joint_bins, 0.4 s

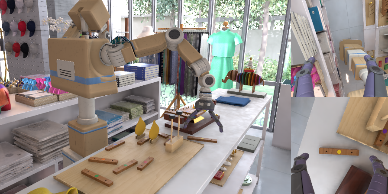R joints 117 37 127 83 28 31 21, 217 -677 59, -15 -8 -98, -48 88 0, 126, tips 0 -86 139, 0 86 139. L joints 130 35 -104 118 -84 32 -99, 332 240 255, 0 0 -100, 0 -100 0, 126, tips 0 75 146, 0 -74 147. Torso joints 565. Base. Camera -756 -1220 498, 70 67 -25, 69 -72 1

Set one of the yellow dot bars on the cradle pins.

125 129 131 127 127 127 131 255 128 128 128 128 128 128 128 128 128 128 128 128 128 255 128 128 128 128 128 128 128 128 128 128
